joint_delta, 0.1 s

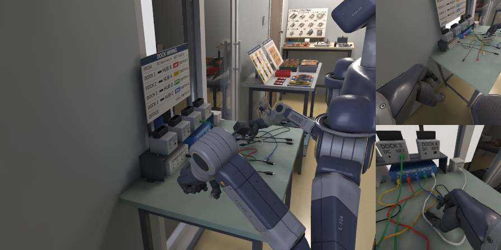R joints 84 34 -47 75 57 -60 5, 487 -511 36, 36 45 -82, 79 -62 0, 13, tips 15 27 124, 15 67 126, 6 43 75, -10 40 66, -21 39 60. L joints 84 63 -48 109 99 -101 3, 364 301 274, -16 -34 -93, -91 42 0, 14, tips 15 -26 124, 16 -68 126, 6 -43 74, -10 -41 66, -21 -39 59. Torso joints 551. Base. Camera 119 891 714, 41 -83 -38, -90 -42 -6

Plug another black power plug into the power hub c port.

R498494499503489507509499t500500500i500500499m500500500r500500500l500500500 Lt500500500i500500500m500500500r500500500l500500500
